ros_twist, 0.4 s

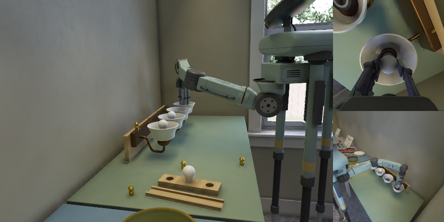R 569 -505 158, 0 0 -100, 63 -78 0, 41. Base. Camera 678 1121 454, 0 -98 -21, -100 1 -5

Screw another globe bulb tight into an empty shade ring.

twist: {linear: {x: -0.001, y: 0.000, z: -0.001}, angular: {x: 0.00, y: 0.00, z: -0.83}}
gripper: {position: 0.035}
cmd_vel: {linear: {x: 0.000, y: 0.000}, angular: {z: 0.000}}
